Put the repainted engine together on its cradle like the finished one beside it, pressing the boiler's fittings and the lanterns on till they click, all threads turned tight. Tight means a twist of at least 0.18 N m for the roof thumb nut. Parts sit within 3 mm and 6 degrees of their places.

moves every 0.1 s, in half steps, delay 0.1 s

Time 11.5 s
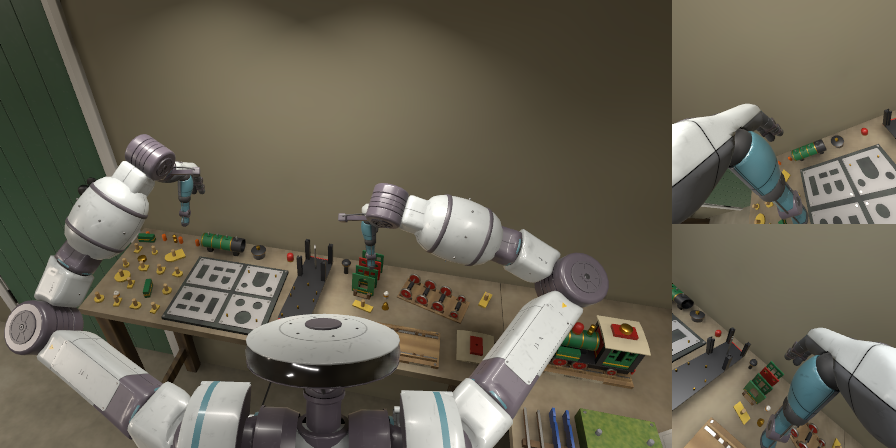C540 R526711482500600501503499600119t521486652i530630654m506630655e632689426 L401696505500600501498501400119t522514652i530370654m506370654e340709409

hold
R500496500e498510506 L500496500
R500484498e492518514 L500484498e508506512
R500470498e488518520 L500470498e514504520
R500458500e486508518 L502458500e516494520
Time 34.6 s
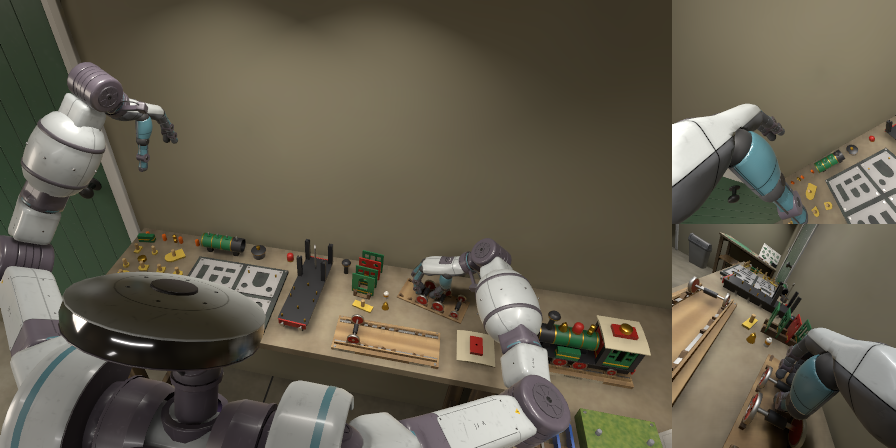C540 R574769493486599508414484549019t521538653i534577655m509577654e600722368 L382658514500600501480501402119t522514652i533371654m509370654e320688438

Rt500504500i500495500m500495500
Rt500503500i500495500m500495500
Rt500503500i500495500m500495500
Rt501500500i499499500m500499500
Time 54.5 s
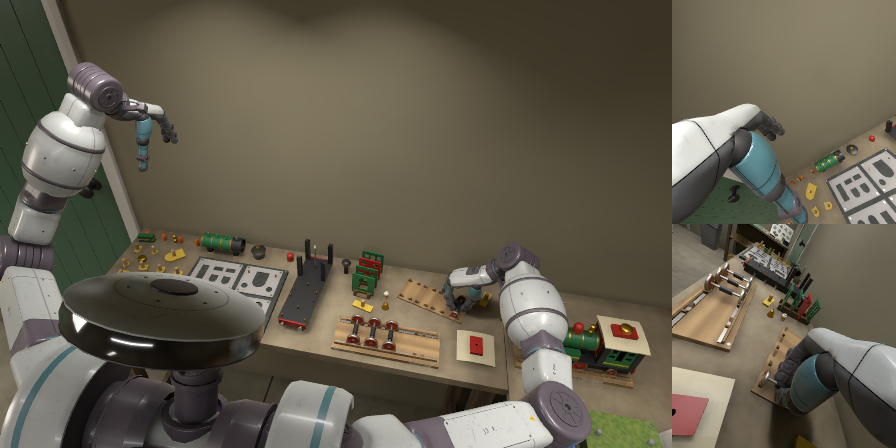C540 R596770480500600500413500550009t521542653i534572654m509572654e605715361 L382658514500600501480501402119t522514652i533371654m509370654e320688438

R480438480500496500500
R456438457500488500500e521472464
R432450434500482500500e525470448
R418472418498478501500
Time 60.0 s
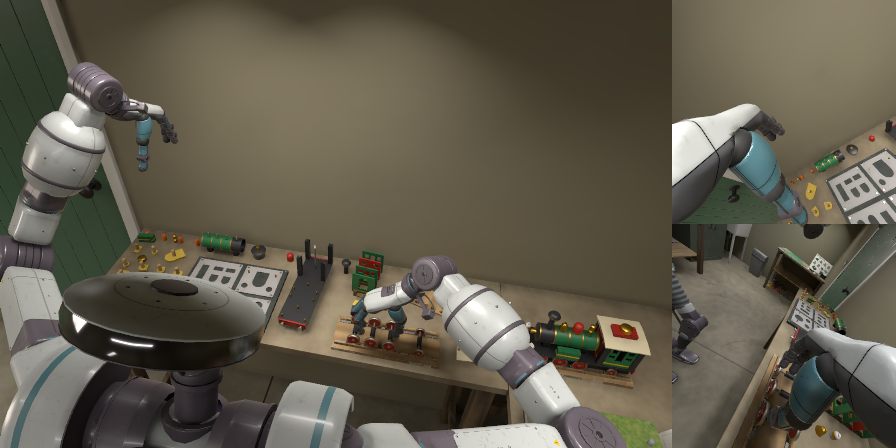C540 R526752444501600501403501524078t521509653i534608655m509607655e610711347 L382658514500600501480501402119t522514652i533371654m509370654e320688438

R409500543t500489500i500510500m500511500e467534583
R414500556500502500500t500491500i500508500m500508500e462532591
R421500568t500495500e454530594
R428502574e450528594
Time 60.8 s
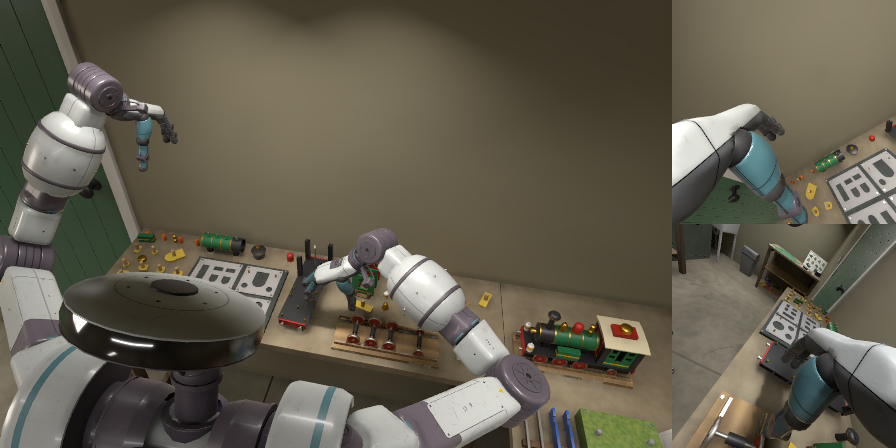C540 R496752472500600500403500526101t521497653i534619655m509619655e591722384 L382658514500600501480501402119t522514652i533371654m509370654e320688438

R450504589500502500500
R450506589
R454510583503502501500
R459514573
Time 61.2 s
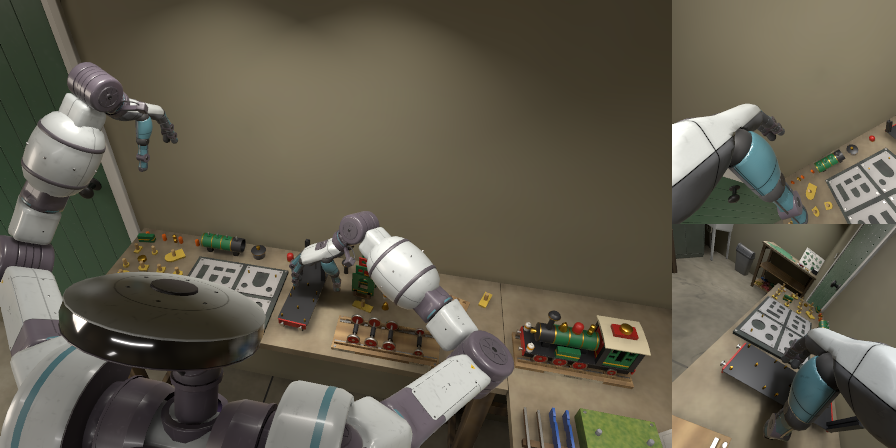C540 R486753490500600499404500527101t521497653i534619655m509619655e578724400 L382658514500600501480501402119t522514652i533371654m509370654e320688438

R470520552
R483520534502502499500
R494516517
R498508507
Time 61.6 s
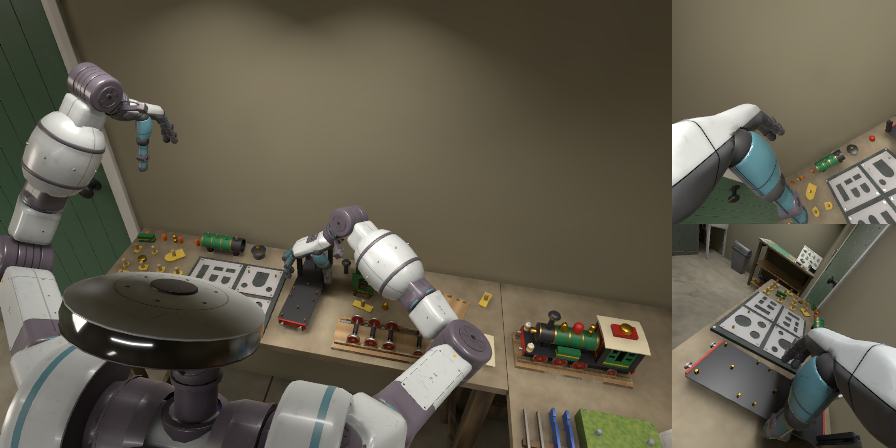C540 R481757498500600499404500528101t521497653i534619655m509619655e571725406 L382658514500600501480501402119t522514652i533371654m509370654e320688438

hold
R500500500
hold
hold
hold
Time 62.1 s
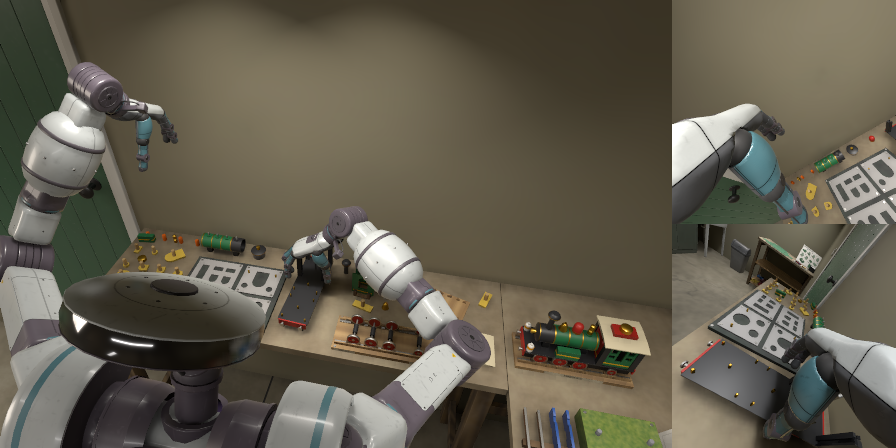C540 R481757498500600500404500528101t521497653i534619655m509619655e571725405 L382658514500600501480501402119t522514652i533371654m509370654e320688438

R500512500e503500497
R499526498e502504495
R499536498
R500538500
R500536500
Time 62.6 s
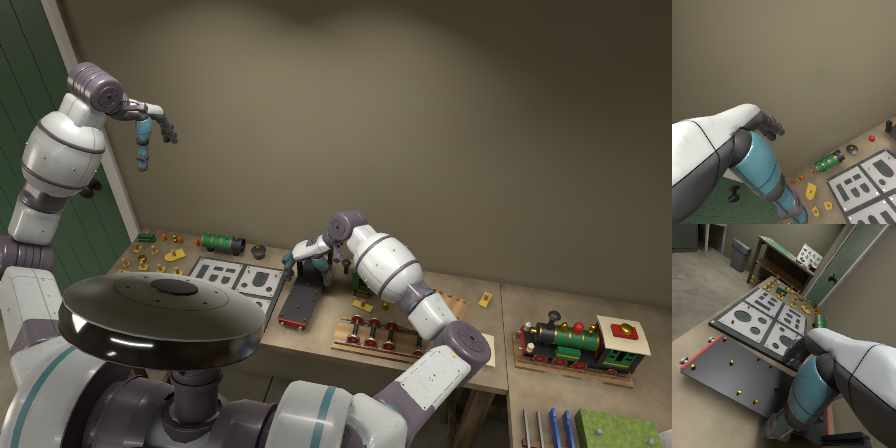C540 R481762498500600500404500528101t521497653i534619655m509619655e571727404 L382658514500600501480501402119t522514652i533371654m509370654e320688438

R500528500
R500518500
R500512500
hold
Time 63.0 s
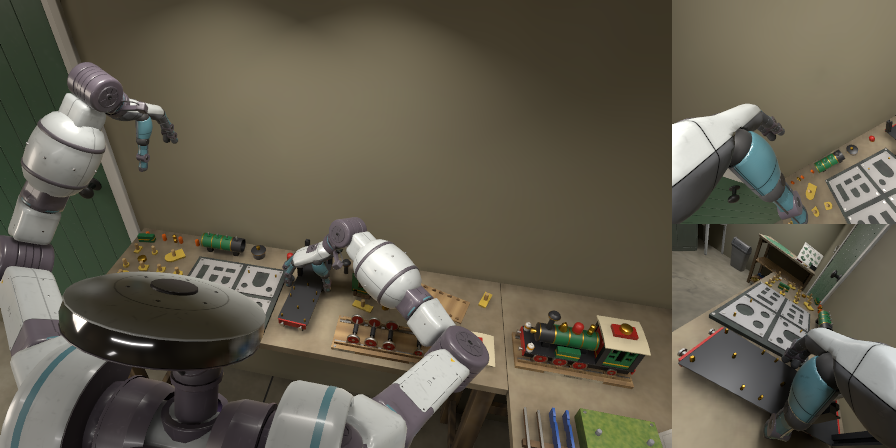C540 R481767498500600500404500528101t521497653i534619655m509619655e570729404 L382658514500600501480501402119t522514652i533371654m509370654e320688438

hold
Rt500502500i500498500m500498500
Rt500505500i500495500m500495500
R500502500t500505500
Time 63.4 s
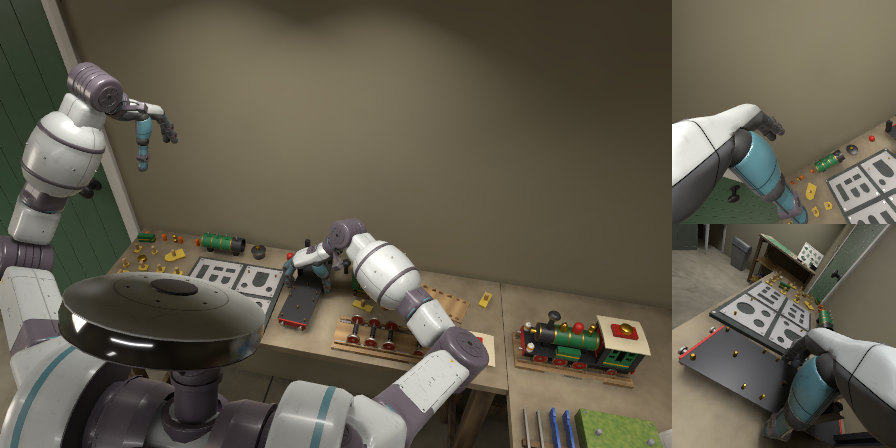C540 R481768498500600500404500528097t521499653i534617655m509617655e571729404 L382658514500600501480501402119t522514652i533371654m509370654e320688438

Rt500505500i500495500m500495500
Rt500505500i500495500m500495500
Rt500499500i500495500m500495500
Rt500499500i499500500m500495500
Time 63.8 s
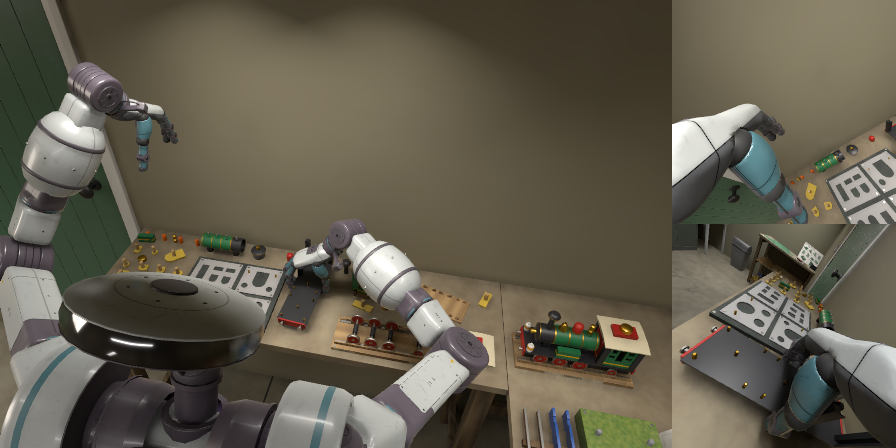C540 R481768498500600500404500528088t521502653i534611654m509610655e570729403 L382658514500600501480501402119t522514652i533371654m509370654e320688438

Rt500501500i500499500m499500500
Rt500511501i500496501m500498500
Rt501520500i500491500m500494499
Rt501525499i499488500m500490498
Rt501523499m500489499
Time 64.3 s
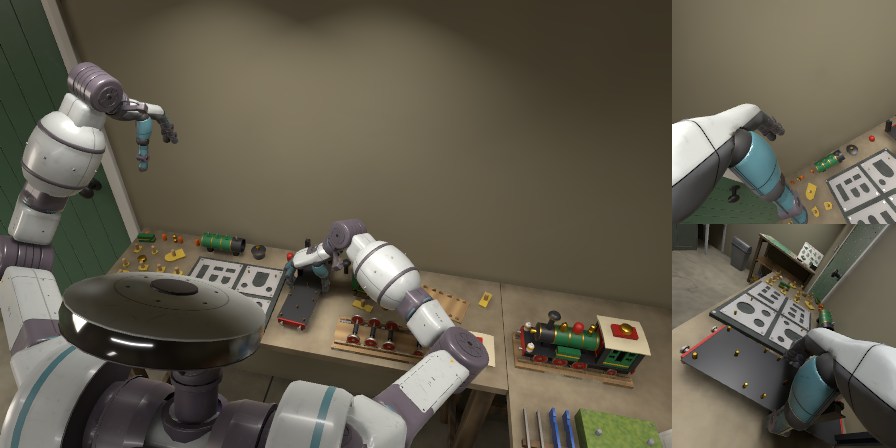C540 R481768498500600500404500528083t521506653i534611655m509609654e570729403 L382658514500600501480501402119t522514652i533371654m509370654e320688438

Rt501523499i499486500m500489499
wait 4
R500496500
hold
hold
hold
R500474500500502500500
R501450497500508500500
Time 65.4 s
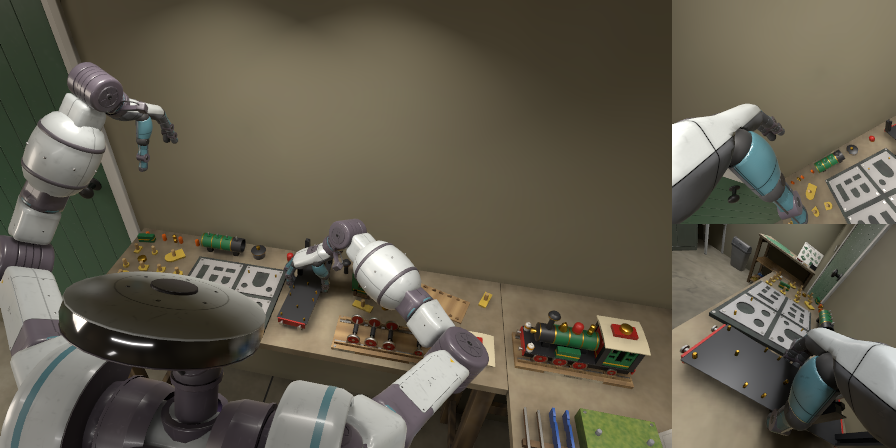C540 R481768498500600500404500528082t521507653i534610654m509608654e571729404 L382658514500600501480501402119t522514652i533371654m509370654e320688438

R507420495502518499500
R513408489500526500500e533460492
R523402483500532500500
R532414473500536500500
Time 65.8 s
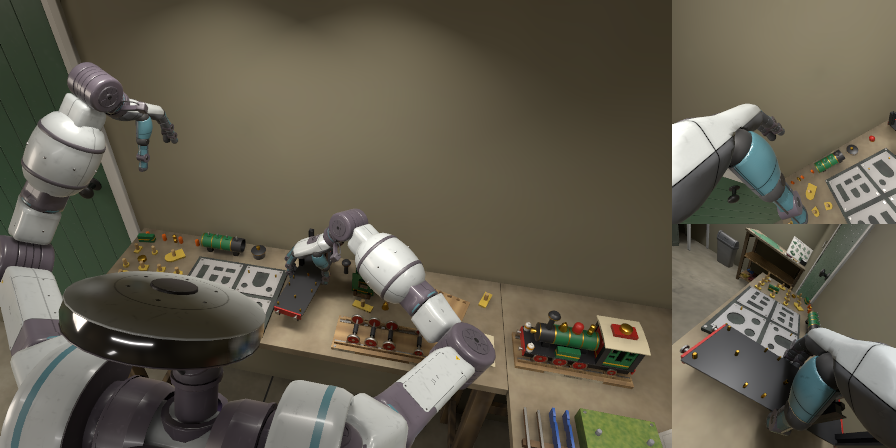C540 R483752497500600500409500541082t521507653i534610654m509608654e576721402 L382658514500600501480501402119t522514652i533371654m509370654e320688438

R542432465500538500500
R551446459500538500500
R557460457500536500500
R558470455500536500500
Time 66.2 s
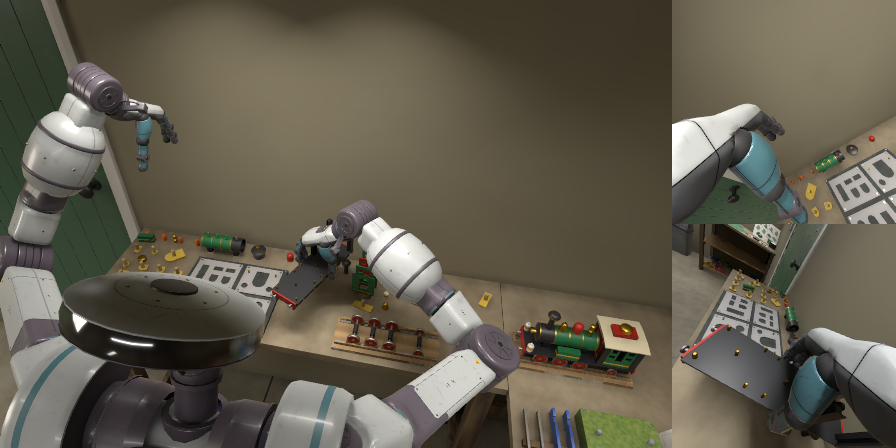C540 R492739489500600501423500564082t521507653i534610654m509608654e587717393 L382658514500600501480501402119t522514652i533371654m509370654e320688438

R557482453500536500500
R558488455500536500500e549482437
R558496455498536501500
R558498455497536499500
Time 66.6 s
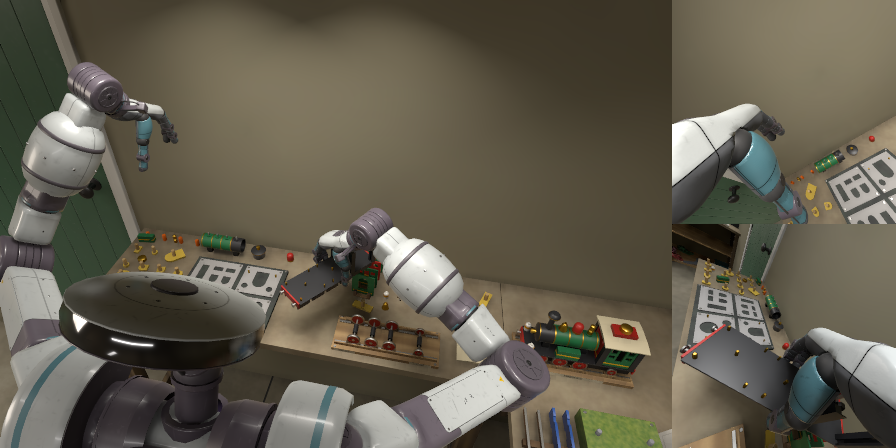C540 R504736480500600501442499582082t521507653i534610654m509608654e597714379 L382658514500600501480501402119t522514652i533371654m509370654e320688438

R557498453499536498500
R557496453500536500500
R559498452500536500500
R560498454499536498500
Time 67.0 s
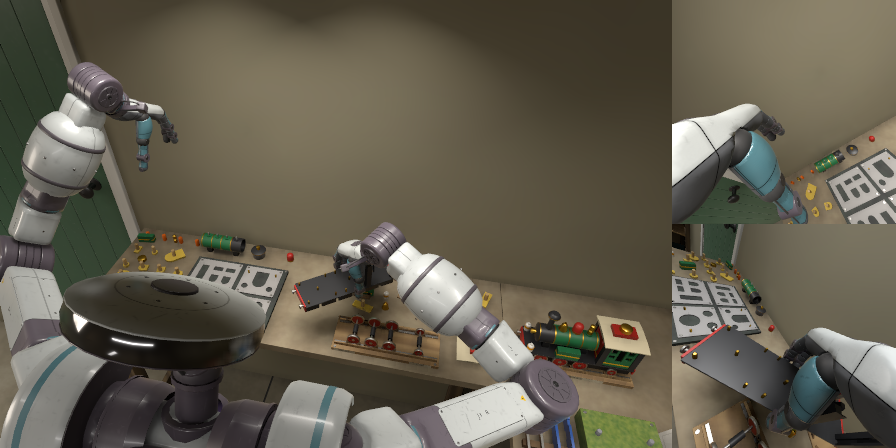C540 R516736470499600501465499594082t521507653i534610654m509608654e605711366 L382658514500600501480501402119t522514652i533371654m509370654e320688438

R561502451499536498500
R563504451499536498500
R566510447499536498500e528472426
R566520447500536500500e523470425
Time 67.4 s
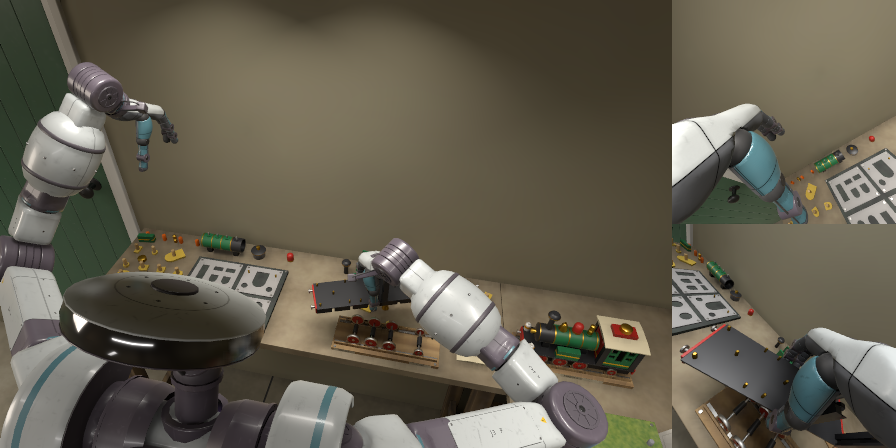C540 R529737460500600501491499600082t521507653i534610654m509608654e611707351 L382658514500600501480501402119t522514652i533371654m509370654e320688438

R564538448500536500500t503523499e520476424
R557554453497534499500e516488434
R537558469497526499500e506500459
R517552487499516498500e500508483
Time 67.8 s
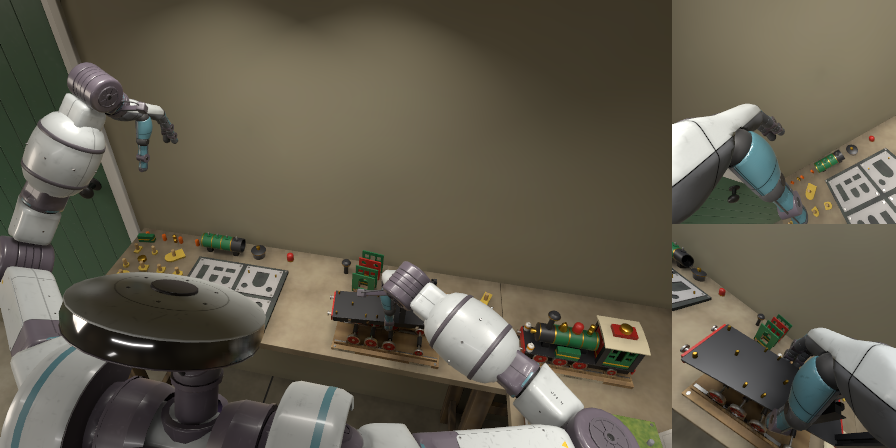C540 R541745450500600501515499599082t522507653i534610654m509607654e614704337 L382658514500600501480501402119t522514652i533371654m509370654e320688438

R503536497500508500500
R500518500500504500500
hold
hold
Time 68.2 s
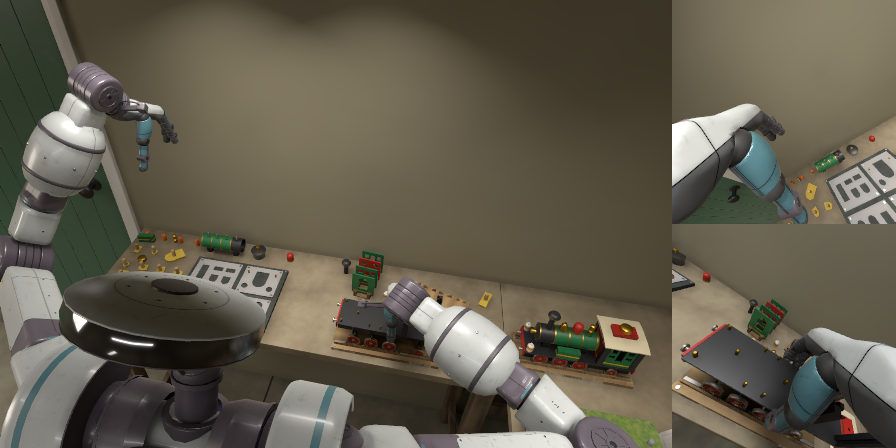C540 R542752450500600501521499598082t523507653i534610654m509607654e614705337 L382658514500600501480501402119t522514652i533371654m509370654e320688438

Rt500523499
R499498498
hold
R500498500
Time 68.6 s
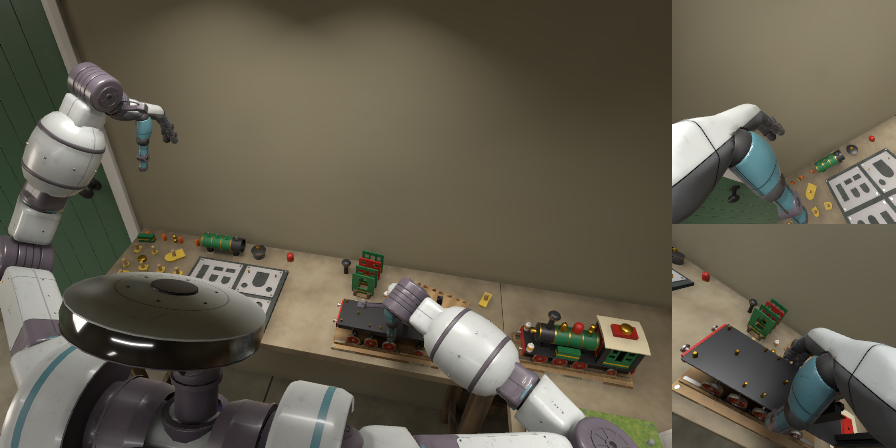C540 R542752449500600501521499598082t522507653i534610654m509607654e614705337 L382658514500600501480501402119t522514652i533371654m509370654e320688438

hold
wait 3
R499500498498498501500
R499502498
R500502500
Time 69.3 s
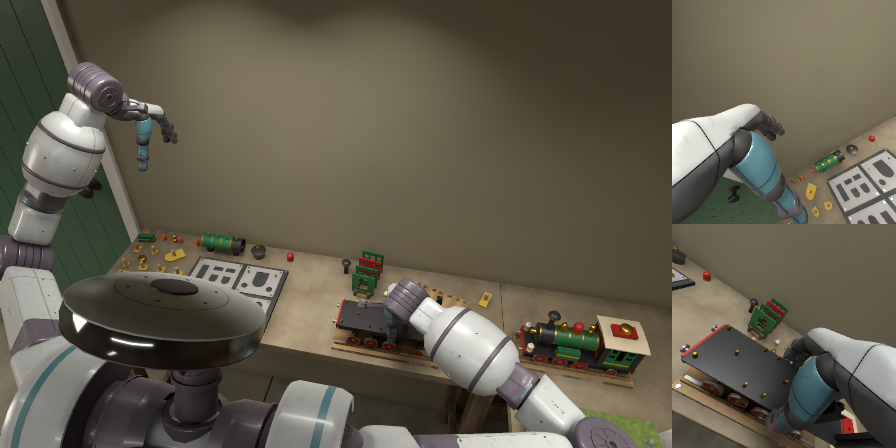C540 R542752449500600500520500598082t522507653i534610654m509607654e614705337 L382658514500600501480501402119t522514652i533371654m509370654e320688438

R500506500
R500508500
R500510500
R500508500
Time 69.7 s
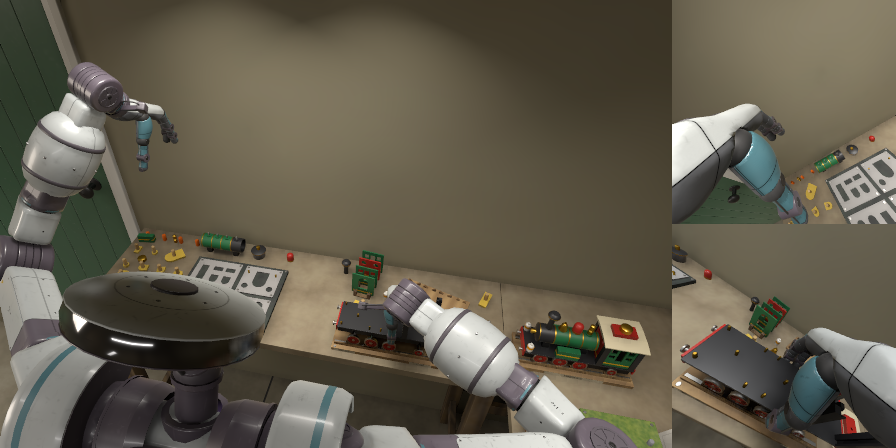C540 R542754449500600500520500598082t522507653i534610654m509607654e613706336 L382658514500600501480501402119t522514652i533371654m509370654e320688438

R500508500
R500508500
R500508500
R500508500
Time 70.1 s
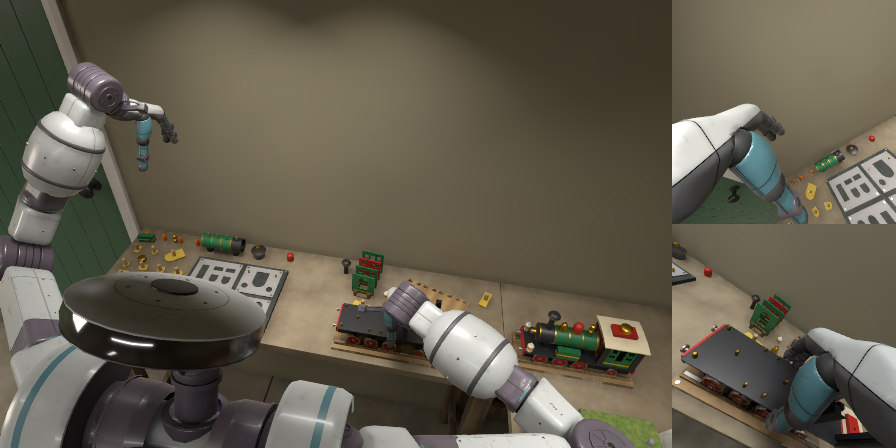C540 R542757450500600500520500598082t522507653i534610654m509607654e613707336 L382658514500600501480501402119t522514652i533371654m509370654e320688438

R499508498
R499510498
R499510498
R500508500
